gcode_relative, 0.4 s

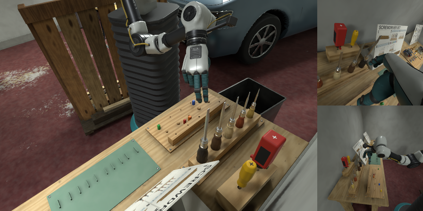R 511 -459 221, 20 0 -98, 25 -97 5, 90, tips 15 -5 124, 24 99 126, 6 101 125, -10 40 66, -22 39 60. Base. Camera 654 -923 598, -43 60 -68, 85 51 -9

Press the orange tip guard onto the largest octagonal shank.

G91 G1 X-22.5 Y16.7 Z-46.2 A-1.5 B4.0 C-13.5 S48.6
M100 (thumb) 0.1 14.1 0.3
M100 (index) -0.1 -14.3 0.3
M100 (middle) 0.0 -13.2 0.0
